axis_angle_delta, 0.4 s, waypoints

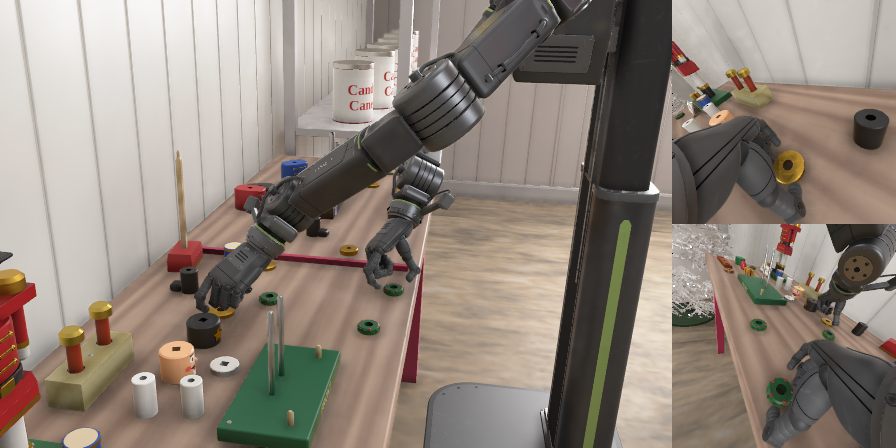R 287 273 15, -23 28 -93, 77 64 0, 35, tips 13 7 93, 13 72 94, 5 37 62, -8 34 56, -18 33 50. L 553 405 15, 28 -16 -95, -50 -86 0, 35, tips 13 -7 93, 12 -72 94, 5 -36 62, -8 -34 55, -18 -33 50. Base. Camera 196 1318 507, 17 -92 -34, -98 -19 1

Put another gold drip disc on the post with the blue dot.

right position: -0.1 0.0 -1.5; rotation: -0.12 0.13 0.98 0.4; thumb: 0.0 0.0 0.0; index: 0.0 0.0 0.0; middle: 0.0 0.0 0.0; ring: 0.0 0.0 -0.1; little: 0.0 0.0 0.0
left position: 0.3 0.0 -1.6; thumb: 0.0 0.0 0.1; index: 0.0 0.0 0.0; middle: 0.0 0.0 -0.1; ring: 0.0 0.0 -0.1; little: -0.1 0.0 0.0
base: 0.0 0.0 0.0
